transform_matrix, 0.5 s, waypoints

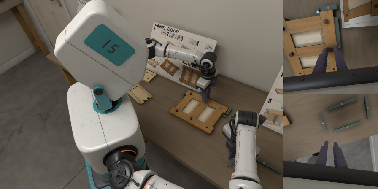R 442 -250 137, 0 0 -100, 4 -100 0, 18. L 554 131 48, 0 0 -100, 87 48 0, 22. Base. Camera 92 -547 994, 13 67 -73, 93 -34 -15
right matrix: 0.999 0.045 0.005 0.442 0.045 -0.999 0.001 -0.250 0.005 -0.001 -1.000 0.137; gripper: 0.018
left matrix: -0.485 0.875 0.001 0.554 0.875 0.485 -0.002 0.131 -0.002 0.000 -1.000 0.048; gripper: 0.022
base: 0.000 0.000 0.000

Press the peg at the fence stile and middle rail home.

right matrix: 0.999 0.044 0.005 0.442 0.044 -0.999 0.000 -0.250 0.005 0.000 -1.000 0.137
left matrix: -0.484 0.875 0.001 0.553 0.875 0.484 -0.002 0.132 -0.003 0.000 -1.000 0.063
